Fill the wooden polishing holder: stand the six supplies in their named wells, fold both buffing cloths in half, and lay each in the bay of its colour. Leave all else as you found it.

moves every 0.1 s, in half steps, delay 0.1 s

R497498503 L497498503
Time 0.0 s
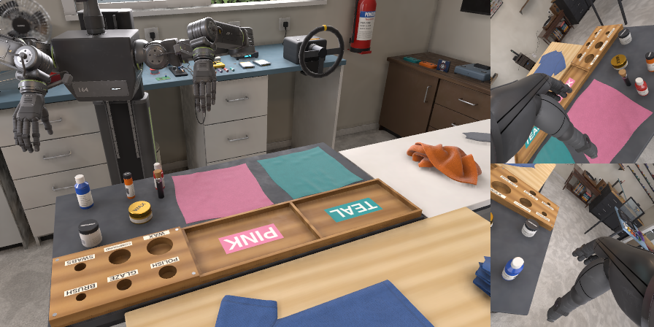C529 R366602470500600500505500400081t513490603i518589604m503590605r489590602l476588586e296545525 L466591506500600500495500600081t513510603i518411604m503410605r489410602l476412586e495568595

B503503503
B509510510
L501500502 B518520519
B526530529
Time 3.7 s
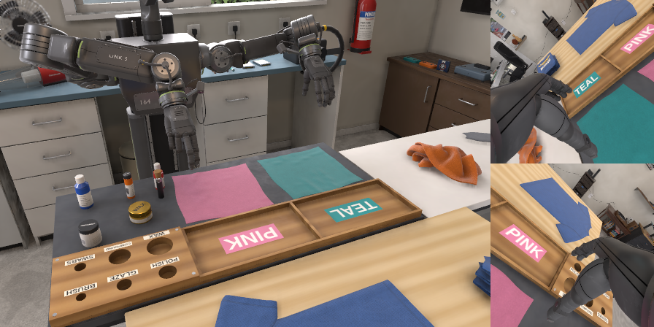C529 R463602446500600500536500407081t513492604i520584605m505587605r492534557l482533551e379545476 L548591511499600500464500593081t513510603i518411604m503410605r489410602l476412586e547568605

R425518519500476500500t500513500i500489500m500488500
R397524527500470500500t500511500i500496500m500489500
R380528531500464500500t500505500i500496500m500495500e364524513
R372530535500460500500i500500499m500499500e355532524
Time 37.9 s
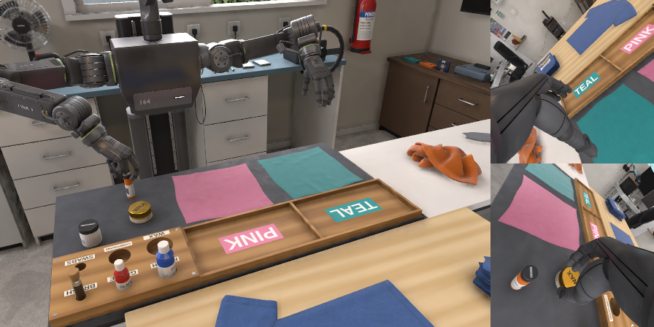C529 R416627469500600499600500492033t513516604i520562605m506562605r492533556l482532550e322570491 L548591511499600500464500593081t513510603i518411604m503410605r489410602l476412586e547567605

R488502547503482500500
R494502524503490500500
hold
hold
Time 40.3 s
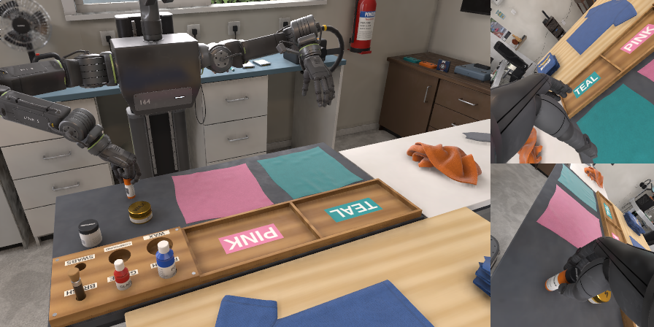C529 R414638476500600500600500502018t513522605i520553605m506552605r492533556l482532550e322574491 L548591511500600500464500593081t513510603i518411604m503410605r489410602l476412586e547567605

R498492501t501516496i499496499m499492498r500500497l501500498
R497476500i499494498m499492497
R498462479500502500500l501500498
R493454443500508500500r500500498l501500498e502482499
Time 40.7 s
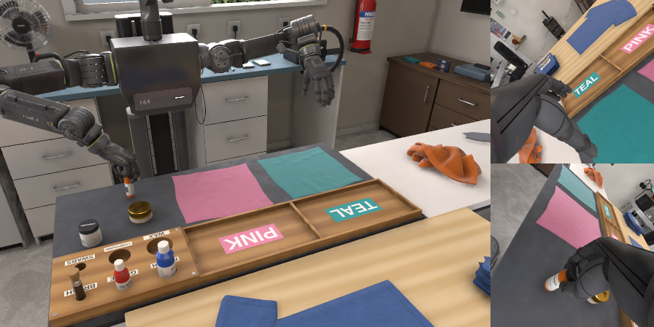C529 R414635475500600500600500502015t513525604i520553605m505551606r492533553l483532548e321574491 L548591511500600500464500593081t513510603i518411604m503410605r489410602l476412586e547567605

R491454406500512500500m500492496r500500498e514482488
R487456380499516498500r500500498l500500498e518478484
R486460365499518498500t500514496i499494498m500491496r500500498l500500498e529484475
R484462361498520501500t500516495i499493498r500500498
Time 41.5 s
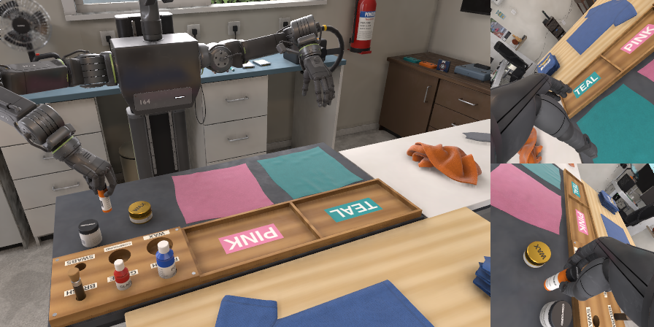C529 R410622434500600501599500483015t513525604i520553605m506551606r492533549l482534544e331569483 L548591511500600500464500593081t513510603i518411604m503410605r489410602l476412586e547568605

R485466358497520500500e573488456
R485470358497522500500
R485494368497520500500m499489495r500501499l500501499
R487532388497516500500
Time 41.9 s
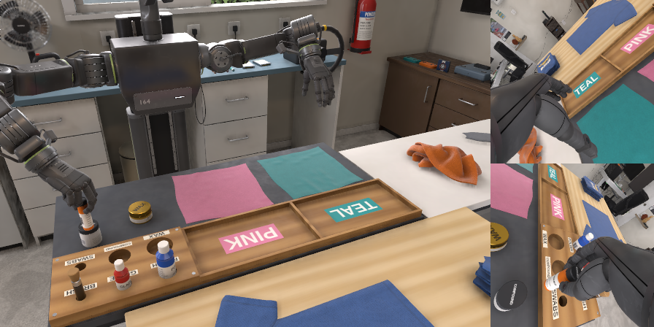C529 R408617410501600501596500473015t513525604i520553605m506551606r491534548l482534543e344569476 L548591511500600500464500593081t513510603i518411604m503410605r489410602l476412586e547568605

R490558420498510501500
R494566455
R497550481
hold
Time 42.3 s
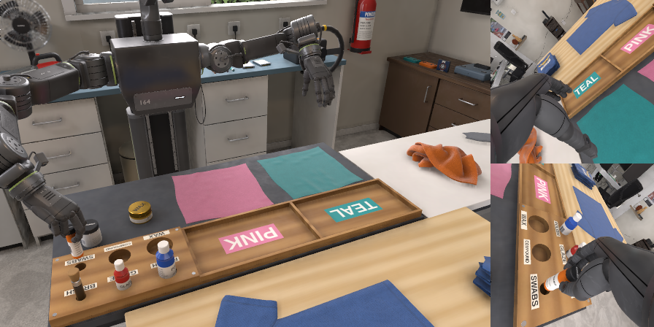C529 R407626400500600501595500468015t513525604i520553605m506551606r492535547l482535543e353575472 L548591511500600500464500593081t513510603i518411604m503410605r489410602l476412586e547568605

hold
R498502501
hold
hold
R500508500
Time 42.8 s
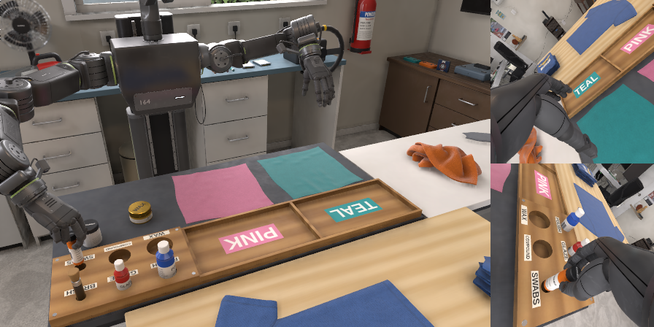C529 R407628400500600500595500468015t513525604i520553605m506551606r492535547l482535543e354576472 L548591511500600500464500593081t513510603i518411604m503410605r489410602l476412586e547568605

R500518500
R500528500
R500534500
R498534501
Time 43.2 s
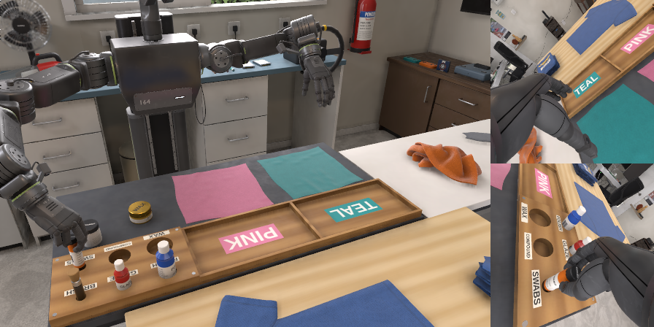C529 R407631399500600500595500468015t513525604i520553605m506551606r492535547l482535543e355578471 L548591511500600500464500593081t513510603i518411604m503410605r489410602l476412586e547568605

R498532501
R498520501
R498510501
hold
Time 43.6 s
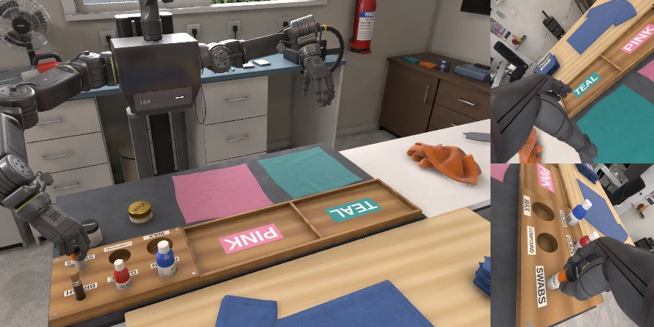C529 R407636399500600500595500468015t513525604i520553605m506551606r492535547l482535543e355580471 L548591511500600500464500593081t513510603i518411604m503410605r489410602l476412586e547568605

hold
Rt500509498i499496499m499494498
Rt500501500i500499500m500499500
Rt500499500i500501500m500501500
Rt500499500i500502500m500502500
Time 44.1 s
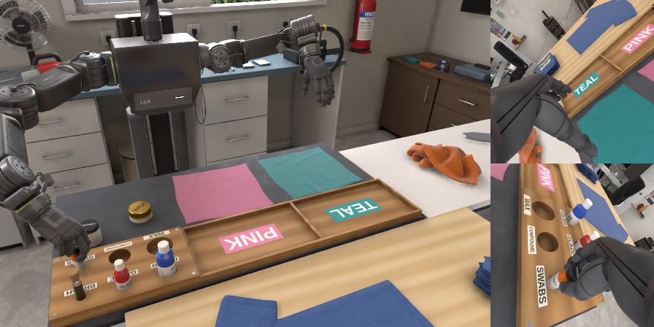C529 R407636399500600500595500468017t513523605i520553605m506552606r492535547l482535543e355580471 L548591511499600500464500593081t513510603i518411604m503410605r489410602l476412586e547568605

Rt500499500i500503500m500503500
Rt500498500i500503500m500503500
Rt500494500i500506500m500508500r500500502l500500502
Rt500496500r500499503l500499503
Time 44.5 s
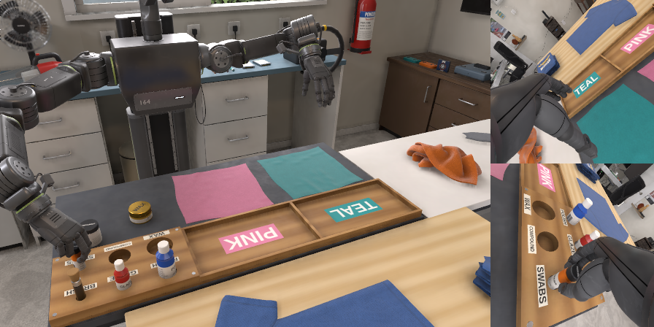C529 R407636399500600500595500468022t513521605i520556605m506555606r492535548l482535543e355580471 L548591511500600500464500593081t513510603i518411604m503410605r489410602l476412586e547568605

Ri500503500m500505499l500498505
Rr500499505l500499503
Rl500500503
R498496501l500500502
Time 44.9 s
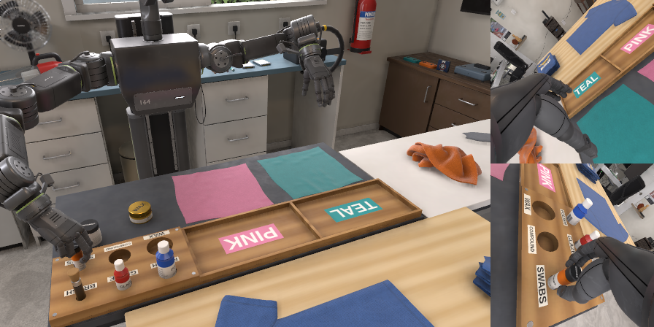C529 R407636399500600500595500468030t513518605i520560605m506561605r492533552l482533547e355580471 L548591511500600500464500593081t513510603i518411604m503410605r489410602l476412586e547568605

R498490501r500500502
R500480503e500484500
R498462510500502500500t500495500i500506500m500505500l501500501
R496440517500504500500t500489500i500511500m500511500
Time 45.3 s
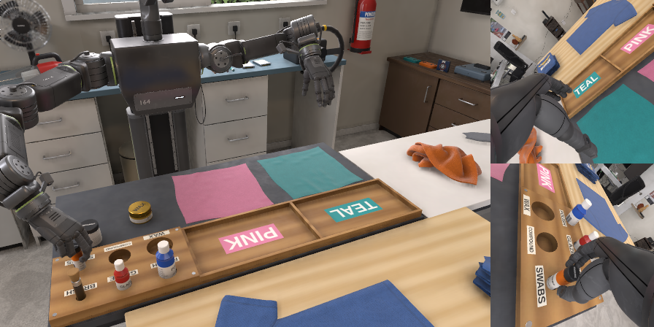C529 R407634399500600500595500468031t513518605i520560605m506561605r492533555l482533549e355578471 L548591511500600500464500593081t513510603i518411604m503410605r489410602l476412586e547568605

R491440539500512500500t500487500i500513500m499512500
R486464567498522501500t500491500
R482494594500532500500e400460548
R479514612500538500500e399466557
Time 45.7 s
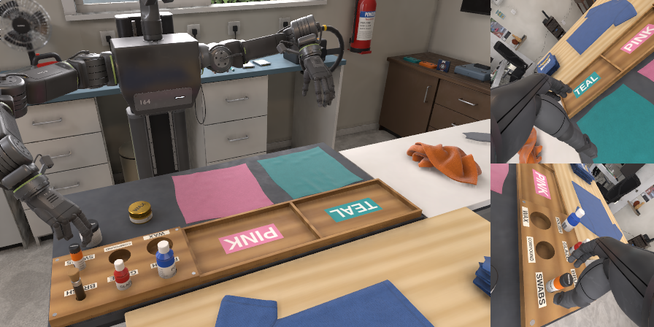C529 R406626406499600499592501460055t513506605i520574605m505573605r492533555l482533550e342571477 L548591511499600500464500593081t513510603i518411604m503410605r489410602l476412586e547568605

R482524615500540497500e412474557
R486530604500536497500e429490550
R490530582502528496500e452504536
R494530555e468516522
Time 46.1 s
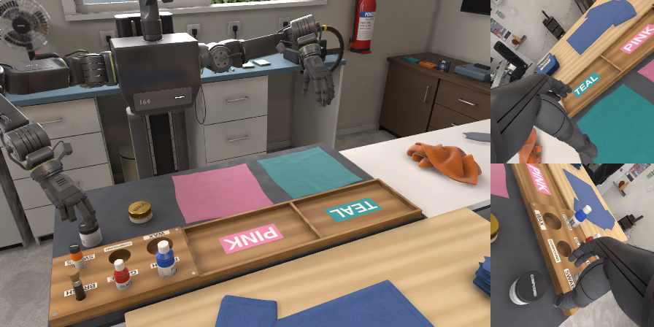C529 R403630423499600499581500442057t513505605i520574605m505574605r492533555l482533550e329568485 L548591511499600500464500593081t513510603i518411604m503410605r489410602l476412586e547567605

R496524529e487512509
R496514514
hold
hold
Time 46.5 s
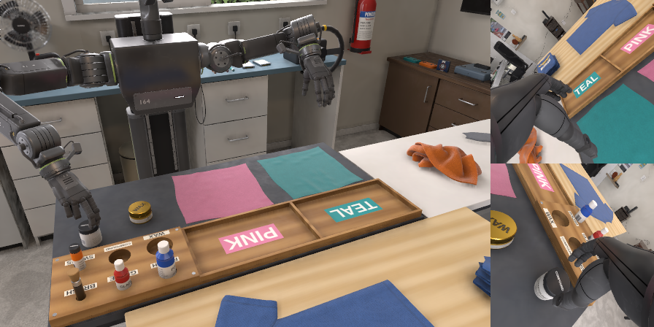C529 R402634428500600500578500438057t513505605i520574605m505574605r492533555l482533550e327570487 L548591511500600500464500593081t513510603i518411604m503410605r489410602l476412586e547567605

R500498503
hold
R500502503
R498516501
R498530501t500502500i500498500m500497500
R500542503t500504500i500495500m500495500
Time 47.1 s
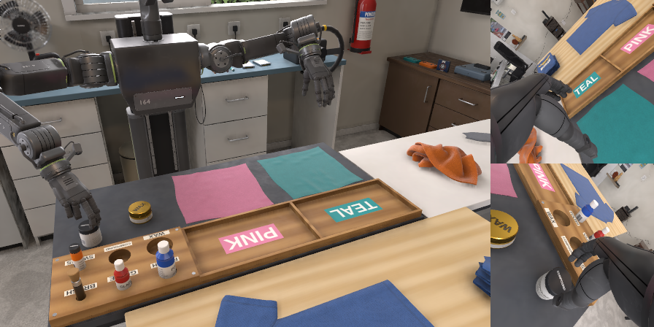C529 R402635428500600500578500438057t513505605i520574605m505574605r492533555l482533550e327571486 L548591511500600500464500593081t513510603i518411604m503410605r489410602l476412586e547567605

R498544504t500504500
R500532503t500504500i500495500m500495500
Rt500504500i500495500m500495500
Rt500504500i500495500m500495500
